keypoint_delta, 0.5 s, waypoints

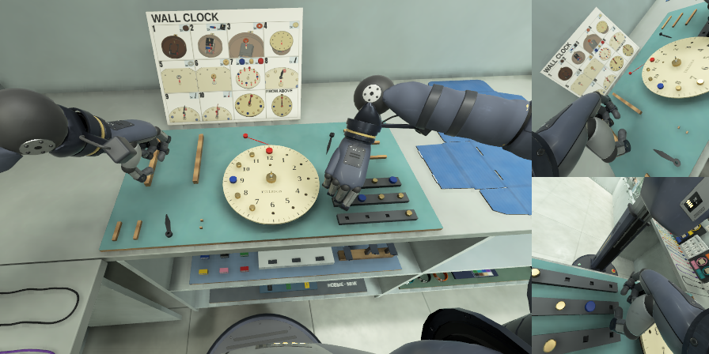R 178 471 294, -1 100 0, -38 0 -93, 13, tips 17 27 106, 18 67 108, 7 44 74, -10 41 65, -22 39 59. L -220 378 305, 0 100 0, -36 0 -93, 11, tips 17 -29 107, 18 -65 108, 7 -44 74, -10 -41 66, -21 -39 60. Camera 518, 0 80 60, 100 0 0

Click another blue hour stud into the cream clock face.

R546525508503500503499500495t501500500i500501501m500500500r500499501l500500500 L500500500502501504498501495t501500500i500500500m500500500r500500500l500500500
